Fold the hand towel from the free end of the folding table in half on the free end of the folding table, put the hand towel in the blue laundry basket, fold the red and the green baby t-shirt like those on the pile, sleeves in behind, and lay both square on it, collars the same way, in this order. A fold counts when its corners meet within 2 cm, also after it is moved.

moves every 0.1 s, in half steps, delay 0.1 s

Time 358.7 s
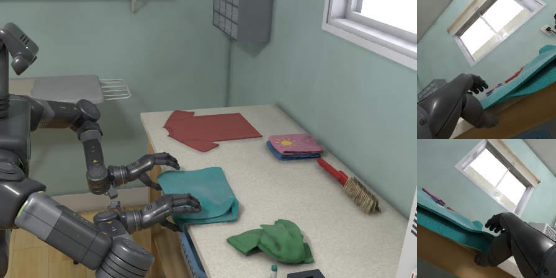C523 R490691553582551525549414515070t515504625i521589625m504589625r488590621l472589609e461666465 L473692612583550525452587486070t515495624i521411626m504410626r488410622l473412610e393664666

R500480500 L500484500
R497478500 L500486500
R497480500 L499488499
R500480500499500501500 L499486499
R501480499 L499486499
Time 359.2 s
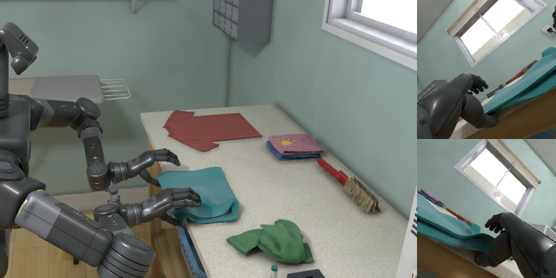C523 R490687553582552524550415515070t515504625i521589625m504589625r488590621l472589609e461664464 L473689612583550525452587486070t515495624i521411626m504410626r488410622l473412610e393663666

R500482500501500501500 L499488501
hold
R497496500500500500500 L499496499
Le507496499
R499498499
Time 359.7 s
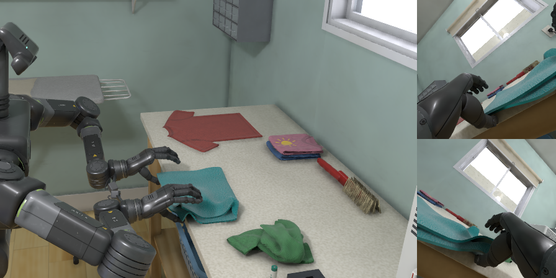C523 R490684553581553524551415515070t515504625i521589625m504589625r488590621l472589609e462662464 L473687612583550525452587486070t515495624i521411626m504410626r488410622l473412610e393662667

hold
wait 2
R496500499t500502500i500498500m500497500r500497500l500496500 L497500500t500496500i500501499m500503499r500503500l499500500
Rt500504500i500495500m500495500r500495500l500494500 L496500499t500494500i500503499m500505499r500505500l500502500
R496502499t500504500m500495500r500495500l500494500 L494502497t500494500i500504500m500505500r500505500l500501499
R496502499500500503500t500504500i500495500m500495500r500495500l500494500 L494502497t500495500i500506500m500505500r500505500l500499499
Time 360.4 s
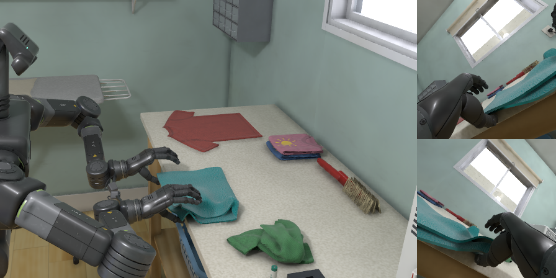C523 R490684553581553524551415515066t515506625i521587625m504586625r488587621l473585609e462663464 L473687612583550525452587486064t515492624i521413625m504413625r488413622l473415610e393662667

R494502497t500504500i500495500m500495500r500495500l500494500 L494502497t500495500i500506500m500505500r500505500l499497498
R494500497t500504500i500495500m500495500r500495500l500494500 L496500499t500496500i500505500m500505500r500505500l499497498
R494502497t500504500i500495500m500495500r500495500l500494500 L494500497t500496500i500505500m500505500r500505500l499492498
R496502499t500504500i500495500m500495500r500495500l500494500 L493500499t500496500i500505500m500505500r500505500
R496502499499500501500t500504500i500495500m500495500r500495500l500495500 L493502499t500496500i500505500m500505500r500505500
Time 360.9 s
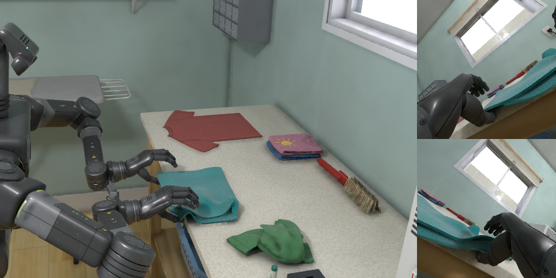C523 R489685553581554524552416515052t515512625i521579625m504579625r488579621l472575609e462663463 L472688612583550525452587486049t515485624i521421625m504421625r488421622l473416611e393662667

R496500499t500505500i500495500m500495500r500495500l500495500e503494503 Lt500496500i500505500m500504500r500505500
R494500497t500505500i500495500m500495500r500495500l500495500 L496500499t500497500i500505500m500504500r500505500
R494500497t500505500i500495500m500495500r500495500l500495500 L494500497t500497500i500504500m500504500r500505500
R494502497t500505500i500495500m500495500r500495500l500495500 L494502497t500497500i500504500m500504500r500505500
R496502499t500505500i500495500m500495500r500495500l500495500 L494502497t500497500i500504500m500504500r500505500
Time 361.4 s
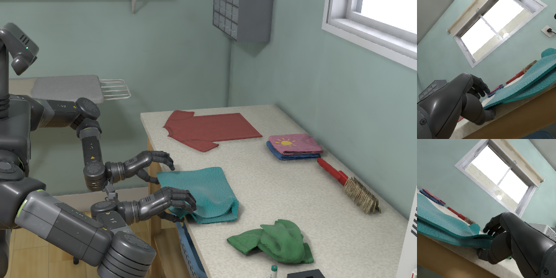C523 R488686552580555524552416516035t515520625i521570626m504570625r488570621l472566609e462663464 L471689611583550525452587486035t515479624i521429625m504429625r488430622l472409609e392663667

R494502500500500503500t500505500i500494500m500495500r500495500l500495500 L494502497t500497500i500504500m500504500r500505500
R494502500t500506500i500494500m500495500r500495500l500495500 Lt500497500i500504500m500504500r500505500
R494500497t500506500i500494500m500495500r500495500l500495500 L496500499t500497500i500504500m500504500r500505500
R496500499t500506500i500494500m500495500r500495500l500495500 L493500499t500496500i500504500m500504500r500505500
Rt500506500i500494500m500495500r500495500l501495500 Li500504500m500504500r500505500
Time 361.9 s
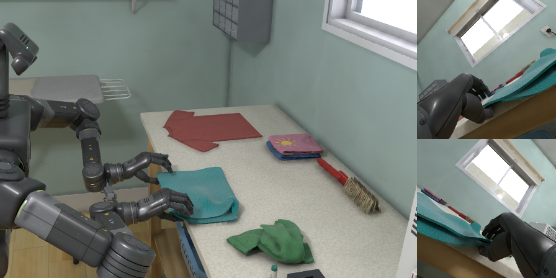C523 R487687552579556524553417516018t515528625i521561626m504562625r488562621l472558609e461664464 L470690611583550525452587486025t516475624i521436625m504435625r488438622l472409609e392664666

Rt500506500i500494500m500495500r500495500l501495500 Lt499496500i500504500m500504500r500505500
R499498499t499506500i500494500m500495500r500495500l500495500 L500498500t499496500i500505500m500504500r500505500
Rt499506500i500493500m500495500r500495500l500495500 Lt500496500i500505500m500505500r500505500
Rt500507500i500492499m500494500r500495500 Lt500496500i500505500m500505500r499505500
Ri500492498m500493499r500495500 Lt500496500i500505500m500505500r499505500
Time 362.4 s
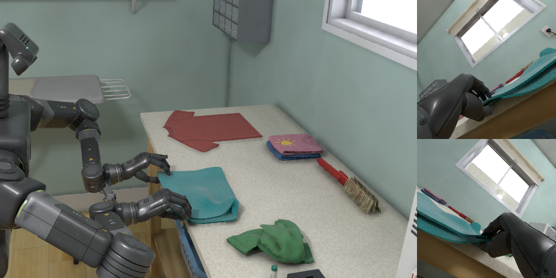C523 R487687552579556524553417516007t515533626i521555627m504555626r488554622l472550609e461664464 L469690611583550525452587486012t515469624i521443625m504442625r488446622l472409609e392664666

Rt499504499i500495499m500492499r500495500 Lt500496500i500506500m500505500r500506500
Rt500511497i500493498m501496498r500495500 Lt500495500i500507499m500505500r500505500
Rt500517495i499491497m501496497 Li500508498m500505500
Rt500521494i499490496m501495496 Lt500498499i499505499m500506500
Rm500495497 Lt500493498i499505498m500502499
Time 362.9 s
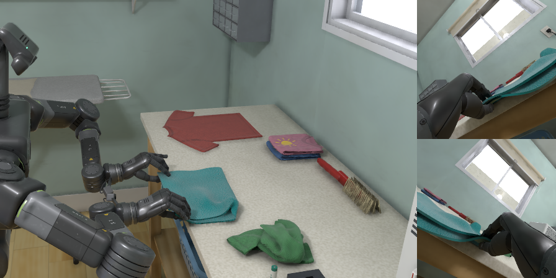C523 R487687552580556524553417516005t516533626i522552626m504552627r487548622l472549609e461664464 L469690611583550525452587486006t515468625i522446626m504448626r487451623l472409609e392664666

Lt501488497i499507497m501502498
Lt501484496i499509497m501503498
hold
hold
Lr501503498
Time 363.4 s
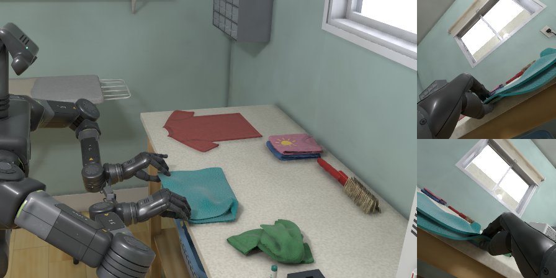C523 R487687552580556524553417516004t516534626i522553626m503553626r487549623l472549609e461664464 L469690611583550525452587486005t515468625i521447626m504449626r487451623l472409609e392664666

Rt501523492i498486495m501493497 Lt502480494i499511496m500505498r501504498l500501500
R499494499t501525491i498485494 L500496500t502478493i499513495m500506497
R499492499t501526491 L500492500l500501500
R500492500 L499490501499500501500l500502501
R501492499 L499490501
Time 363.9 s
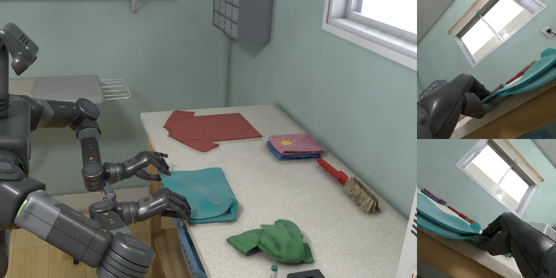C523 R487687552579556524553417516004t516534626i523553626m504553626r487549623l472549609e461664463 L470689611583550525452587486004t515467625i523447626m503450626r487451623l472411609e392664667

R501492499 L500488500500500503500
R501484499499500501500 L503480500499500504500l501499500
R507472501499500504500 L507466501499500507500e504472507
R511460503499500507500 L511456503497500509500e506464508
R514456503497500509500 L514454506497500511500
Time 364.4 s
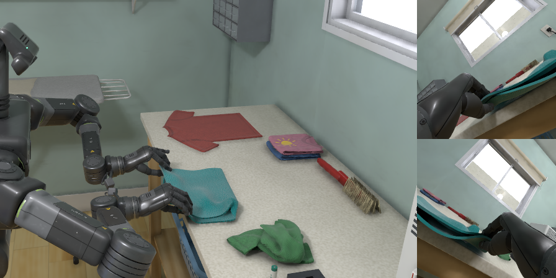C523 R489683552578558524555418517003t517534626i523553626m504553627r487549623l472549609e462661463 L471684612581554524448584485004t515467625i523447626m503450626r487452622l472412610e392660668

R513456501497500509500e508466497 L514454506497500511500
R513458501497500509500e508464497 L513452504496500510500
R514458503497500509500 L513454504496500510500i497513495
R514456503497500509500 L513454504499500510500
R511458503497500509500 L513454504499500510500t502478492
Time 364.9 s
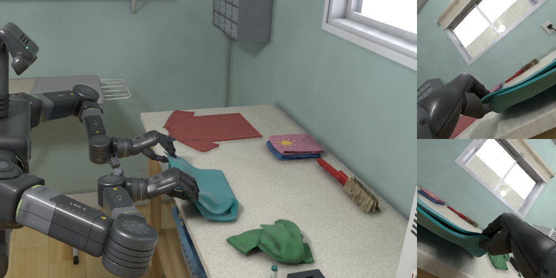C523 R493672553573564522561423519003t517534626i523553626m504552626r487549623l472549609e464653462 L475673613575562522440578482004t515467625i522447626m503450625r487452622l472412610e392652670

R513458501499500507500 L511454506497500511500
R514458503499500507500 L511454506496500510500e503460503
R514456503499500507500 L514454506496500510500
R511452503497500511500e504460501 L513450504497500511500
R507446499497500514500e503454503 L506444503497500514500
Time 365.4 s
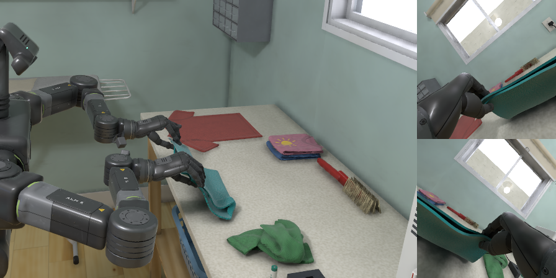C523 R497661554567571520568430521003t517534626i523553626m504552626r487549623l472549609e465644462 L479661615568571520432571480004t515467625i521448626m503450625r487453622l472412610e393641671

R501438499496500516500e503452503 L501438501496500516500i499513495
R499440499495500517500e503456506 L500438500495500517500
R500438500495500517500e501454507 L500438500495500517500
R501440499495500517500 L499440499496500518500
R501438499495500517500 L500438500496500518500
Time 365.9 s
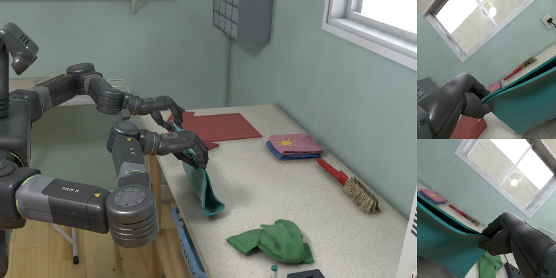C523 R497646554556581517578441524003t517534626i523552626m504552626r487549623l472549609e466632463 L479646615556581517422559477004t515468625i522448626m503451625r487453622l472412610e394629670

R500440500495500517500 L500438500496500518500
R499452499497500514500 L499452499496500513500
R499474499499500507500 L499474499
L499492499
hold
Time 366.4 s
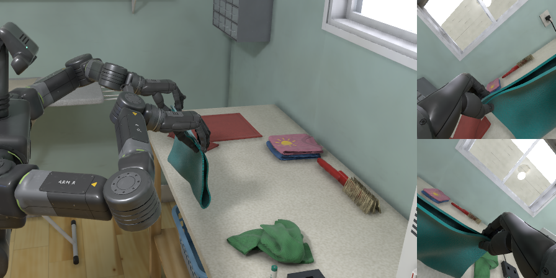C523 R497637554548587515583450525003t517534626i523552626m504552626r487549623l472549609e466626464 L479637615548586514417551476004t515468626i522449626m503451625r487453622l472412610e395623669

hold
hold
hold
hold
hold
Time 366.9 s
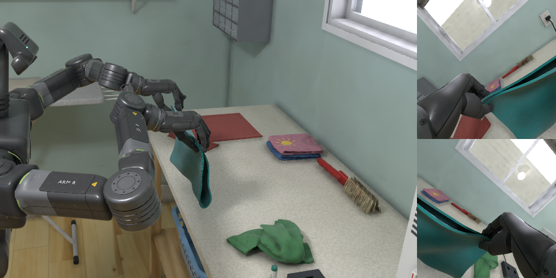C523 R497637554548586515583450525003t517534626i523552626m504552626r487549623l472549609e466626464 L479637615549586514417551476004t515468626i522449626m503451625r487453622l472412610e395623669

hold
hold
hold
hold
hold
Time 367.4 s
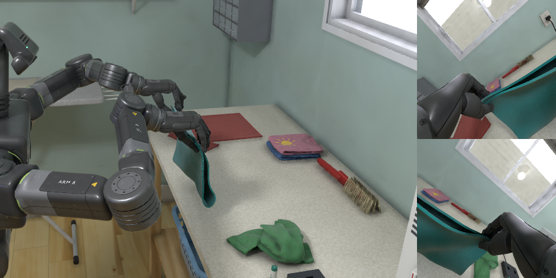C523 R497637554548586515583450525003t517534626i523552626m504552626r487549623l472549609e466626464 L479637615549586514417551476004t515468626i522449626m503451625r487453622l472412610e395623669

hold
hold
hold
hold
hold
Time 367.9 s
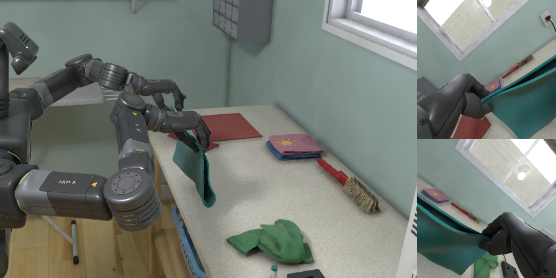C523 R497637554548586515583450525003t517534626i523552626m504552626r487549623l472549609e466626464 L479637615549586514417551476004t515468626i522449626m503451625r487453622l472412610e395623669

hold
hold
hold
hold
hold
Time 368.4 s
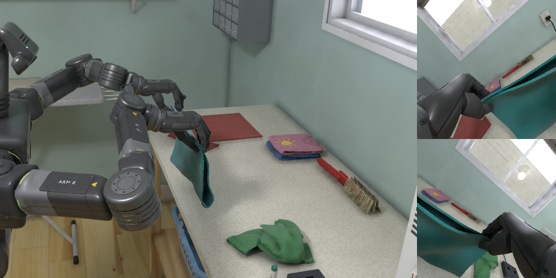C523 R497637554548586515583450525003t517534626i523552626m504552626r487549623l472549609e466626464 L479637615549586514417551476004t515468626i522449626m503451625r487453622l472412610e395623669

hold
hold
hold
hold
hold
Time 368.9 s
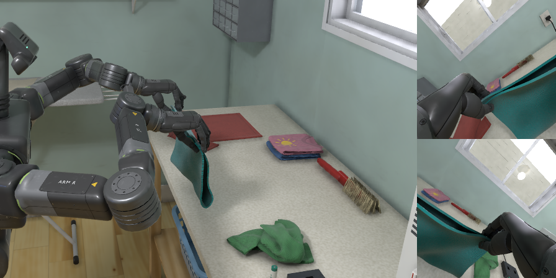C523 R497637554548586515583450525003t517534626i523552626m504552626r487549623l472549609e466626464 L479637615549586514417551476004t515468626i522449626m503451625r487453622l472412610e395623669

hold
hold
hold
hold
hold
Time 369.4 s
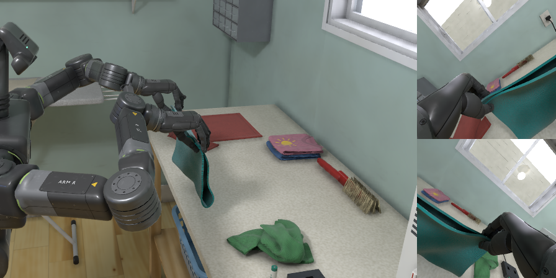C523 R497637554548586515583450525003t517534626i523552626m504552626r487549623l472549609e466626464 L479637615549586514417551476004t515468626i522449626m503451625r487453622l472412610e395623669

hold
hold
B500501500
B498507500
B494517500
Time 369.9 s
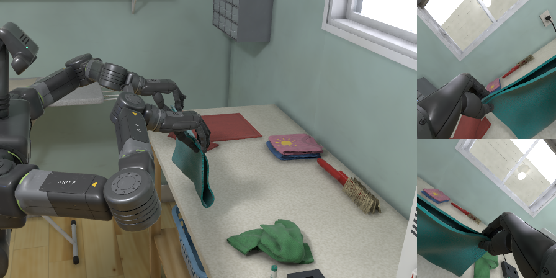C523 R497637555548587515583450525003t516534626i523552626m504552626r487549623l472549609e465626465 L479637615549586515417551476004t515468626i522449626m503451625r487453622l472412610e394623670

L493498504499500501500 B490527500
B487536500
B484545500
L497498503 B482551499
B480556499
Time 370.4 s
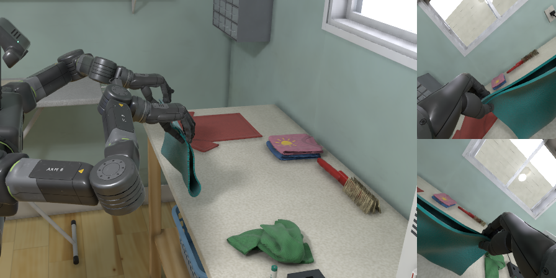C523 R483637573548586515583450525003t517534626i523552626m504552626r487549623l472549609e452626484 L465637633548587514417550476004t515468626i522449626m503451625r487453622l472412610e381623688

B479559500
B478562500
B478563500
B478562500
B479559500
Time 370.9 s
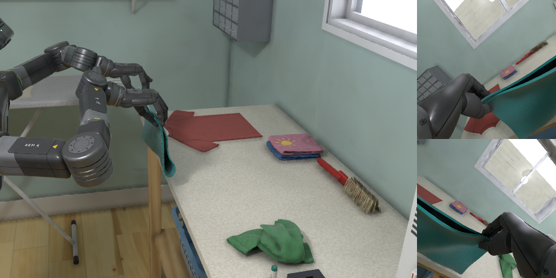C523 R462637602548586514583450525003t517534626i523552626m504552626r487549623l472549609e431626512 L444637663548587514417550476004t515468626i522449626m503451625r487453622l472412610e360623717

B480556499
B482550499
B485543500
B488535500
B491527500
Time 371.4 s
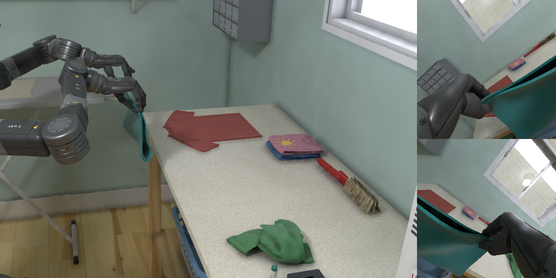C523 R447637623548586514583450525003t517534626i523552626m504552626r487549623l472549609e417626531 L429637683548587514417550476004t515468626i522449626m503451625r487453622l472412610e347623736

B494517500
hold
hold
hold
hold
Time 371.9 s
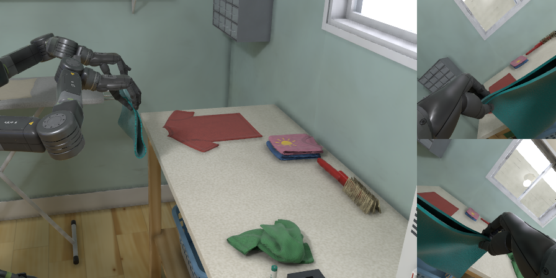C523 R444637627548587515583450525003t516534626i523552626m504552626r487549623l472549609e412627537 L426637687548587514417550476004t515468626i522449626m503451625r487453622l472412610e342623742

hold
hold
hold
hold
hold
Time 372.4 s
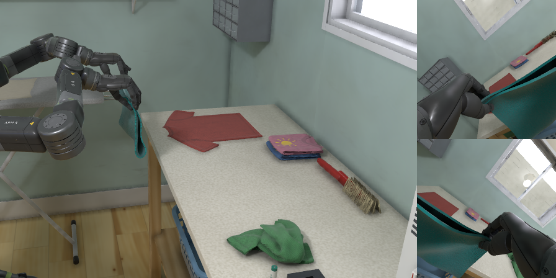C523 R443637628548586514583450525003t516534626i523552626m504552626r487549623l472549609e412626538 L425637688548587514417550476004t515468626i522449626m503451625r487453622l472412610e342623743

hold
hold
hold
hold
hold
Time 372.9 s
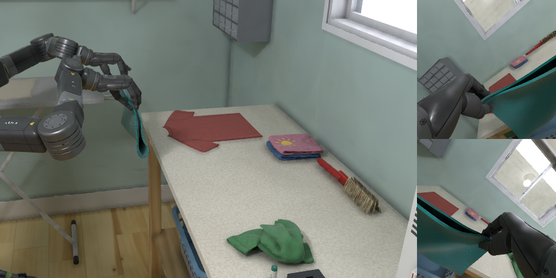C523 R443637628548586514583450525003t516534626i523552626m504552626r487549623l472549609e412626538 L425637688548587514417550476004t515468626i522449626m503451625r487453622l472412610e342623743

hold
R499506499e503508500 L499506499e503508500
R500520500e507522501 L500520500e506522503
R500534500e511538503 L501534501e510538504
R503542500499500501500e516546504 L501542501499500501500e511546506
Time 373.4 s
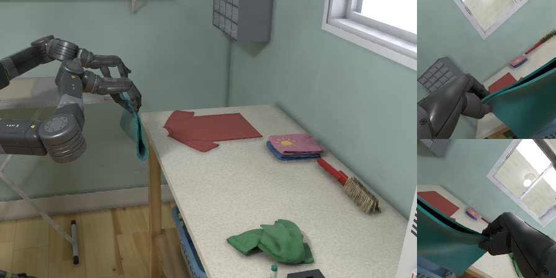C523 R444642628548587514583450525003t516534626i523552626m504552626r487549623l472549609e413631538 L426641688548587514417550476004t515468626i522449626m503451625r487453622l472412610e343627743

R501552499e518556504 L500552500e516554507
R500558500e520562505 L499558499e518560507
R499550499e518556504 L499550499e518556507
R499542499e520550505 L499542499500500500500e517550505
R499544499501500501500e520552505 L499544499e520552505
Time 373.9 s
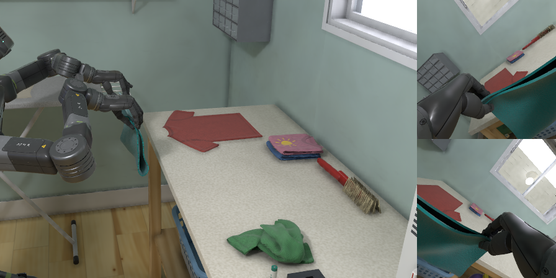C523 R444656628547587514583451525003t517534626i523552626m504552626r487549623l472549609e418645540 L426656688547587513417549475004t515468626i522449626m503451625r487453622l472412610e347642745

R499546499e521554507 L499546499e521556507
R499546499e523556508 L500546500e521556507
R497542500e524554512 L500544500e521554507
R497544500e524556512 L499544499501500501500e523556505
R497540500e523550511 L496540499e523550505
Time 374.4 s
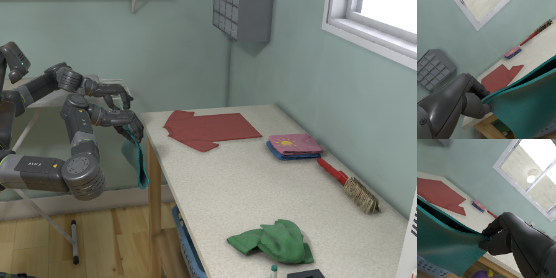C523 R445667628547587514584451525003t516534626i523552626m504552626r487549623l472549609e423656541 L427667688547587513416549475004t515468626i522449626m503451625r487453622l472412610e351653747

R499536499e523548511 L497536497e523550505
R499538499e524550512 L499538499e523550505
R497538500e526552514 L499538499e523552505
R496536499e526548514 L496536499e523550505
R496534499e526546514 L494532497e524548504
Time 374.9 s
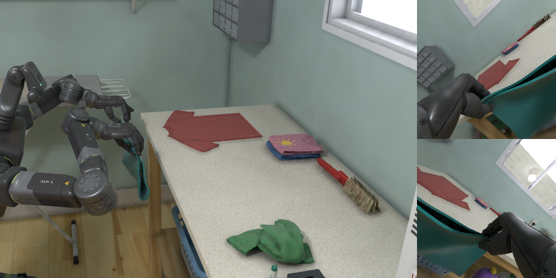C523 R444678628547587514584451525003t516534626i523552626m504552626r487549623l472549609e429670544 L427678688547587514416549476004t515468626i522449626m503451625r487453622l472412610e357666748

R494530497499500499500e524544515 L494530497e526548505
R494520497e523538517 L494520497500500497500e523540503
R494506497500500497500e517522514 L493506499e518526501
R493496499 L493496499
R494494497 L496492499
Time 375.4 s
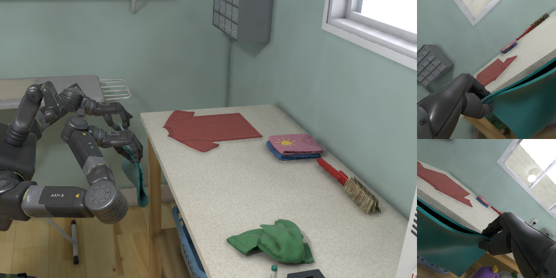C523 R444684628548587514583450525003t517534626i523552626m504552626r487549623l472549609e434679548 L425684688548587514417550476004t515468626i522449626m503451625r487453622l472412610e362676749

hold
hold
L500504500500500500500
hold
L500500500
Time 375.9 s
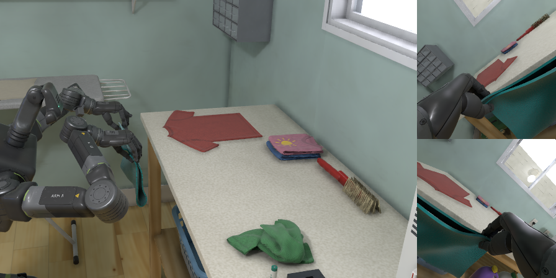C523 R443683628548587514583450525003t517534626i523552626m504552626r487549623l472549609e435679549 L425683688548587514417550476004t515468626i522449626m503451625r487453622l472412610e363676749

hold
hold
L499500499
hold
hold
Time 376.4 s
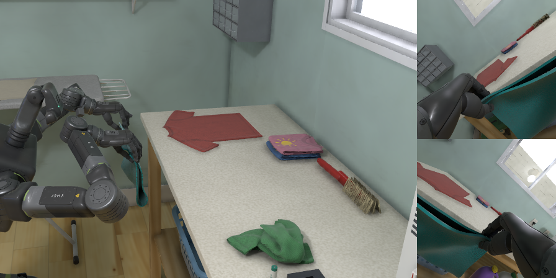C523 R443683628548587514583450525003t517534626i523552626m504552626r487549623l472549609e435679549 L425683688548587514417550476004t515468626i522449626m503451625r487453622l472412610e363676749

hold
hold
hold
hold
hold
hold
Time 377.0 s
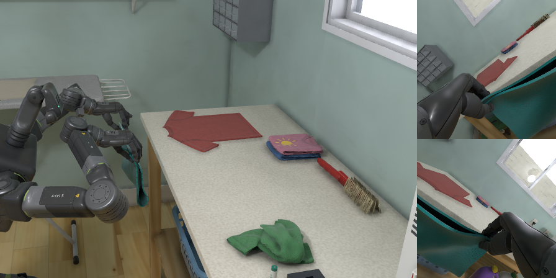C523 R443683628548587514583450525003t517534626i523552626m504552626r487549623l472549609e435679549 L425683688548587514417550476004t515468626i522449626m503451625r487453622l472412610e363676749

hold
hold
R506518500500500503500e496504487 L506518500499500504500
R511538500499500507500e493504479 L511538500499500507500
R516548498497500509500e491504475 L517548500497500509500
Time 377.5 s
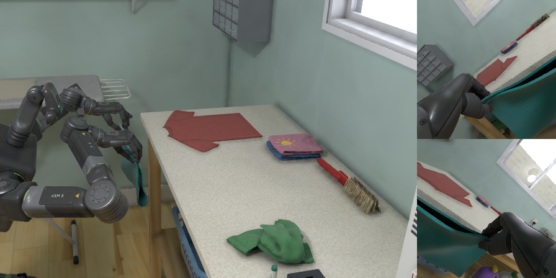C523 R444686628547587514584451525003t516534626i523552626m504552626r487549623l472549609e434679546 L426686688547587513416548476004t515468626i522449626m503451625r487453622l472412610e363678749

R517548500496500510500e494504475 L517550500497500509500
R517546500499500510500e494510483 L517546500497498509500
R516546498499500510500 L514546500499498510500
R516548498499500510500 L516548498499500510500m501504498
R514548500497500509500 L514548500497500509500
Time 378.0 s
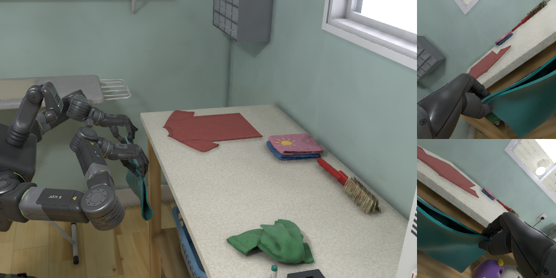C523 R448699628539591512587459526003t516533626i523552626m504552626r487549623l472549609e433683542 L431699688539591512412541474004t515468626i522449626m504451625r487453622l472412610e365684749

R510550501 L508550500497500503500
R506552500500500497500 L503552500500500497500
R500556500503500494500 L500556500503500494500
R500556500503500494500e499532493 L501556499503500494500e493532504
R500556500501500493500e499530496 L503556500501500496500e493530504
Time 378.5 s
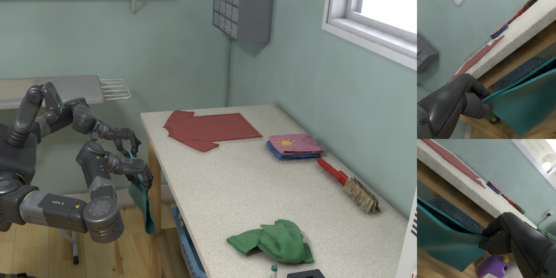C523 R451713628538592512588460526003t516533626i523552626m504552626r487549623l472549609e433691541 L433713688539591512412541474003t515468626i522449626m504451625r487453622l472412610e365693750

R501556499501500493500e499534496 L501556501500500494500e492532503
R500558500501500496500e499540496 L500556500501500493500
R503556500501500496500e497538497 L501556499501500493500
R501554501503500494500e494538497 L500554500503500494500
R503554500501500493500e493548496 L503554503503500494500
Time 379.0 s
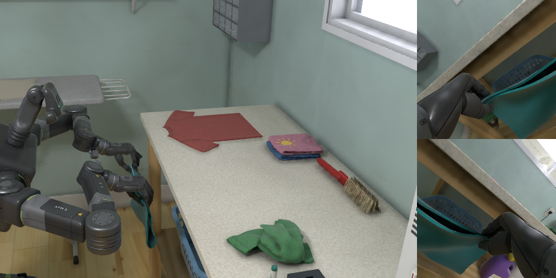C523 R452727628542590513586456526003t516533626i523552626m504552626r487549623l472549609e433698540 L434727689543589513414545474003t515468626i522449626m504451625r487453622l472412610e363700750

R513544501504500487500 L514544506504500487500
R526536505505500480500 L524536507504500482500
R531526508507502476500 L530526507505500477500
R530526510507500476500 L531524508507500476500
R528526508507500476500 L531526508507500476500
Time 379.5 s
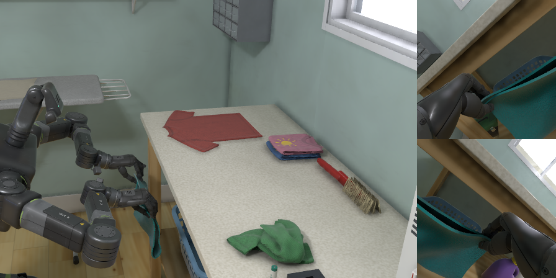C523 R457738630556581516578442523003t517534626i524552626m504552626r487549623l472549609e431710540 L440738690556582516422558477003t515468625i522448626m504451625r487453622l472412610e361710750

R530528507507500476500 L531528508507500476500
R531528508507500476500e496524507 L531528508507500476500
R528526508507500479500 L528526508505500477500
R517514505506500486500 L517514505504500484500
hold
